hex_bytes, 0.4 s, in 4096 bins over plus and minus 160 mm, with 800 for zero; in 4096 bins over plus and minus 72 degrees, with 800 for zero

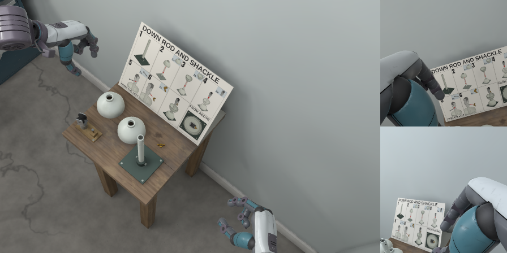R 199 933 200, -51 70 50, 45 -28 85, 18, tips 21 29 153, 23 81 155, 9 54 93. L -202 920 620, 24 97 -11, -52 3 -86, 34, tips 21 -20 153, 22 -93 155, 9 -54 93. Base. Camera 1368, 10 90 42, 99 -11 0

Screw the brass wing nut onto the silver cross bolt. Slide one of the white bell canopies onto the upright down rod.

70196FD5680E839753E9C7FF81A8017FD81780F8008008007607A0BD682490D7BBC9D8018068008028068008057FC7F8800800800
